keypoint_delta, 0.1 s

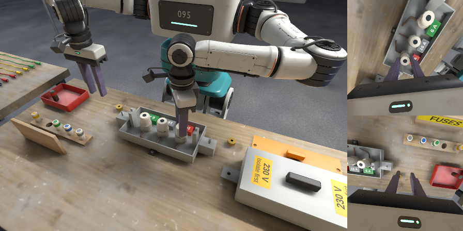R -276 394 557, 0 100 0, -91 0 41, 36. L 15 451 426, 0 100 0, -19 0 98, 35. Base. Camera 521, -1 68 73, 100 2 0

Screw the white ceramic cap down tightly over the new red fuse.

R500500500500500499500500499 L499500500509500510489500489 B500500500
